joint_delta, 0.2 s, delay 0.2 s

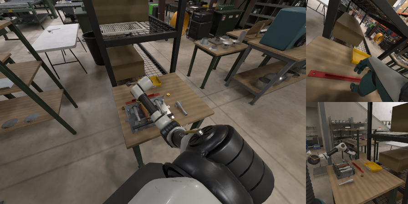R joints 25 19 83 -6 -70 40, 573 -428 111, 15 -2 -99, 76 -64 13, 36, tips 15 21 124, 24 72 125, 7 72 125, -10 41 65, -21 39 59. Torso joints 440. Base. Head -42 47. Camera 51 -58 682, 50 -46 -73, -67 -74 0

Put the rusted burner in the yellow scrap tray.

R475447546366413684501t500500500i500500500m500501499r500499502l500500500 B500500500
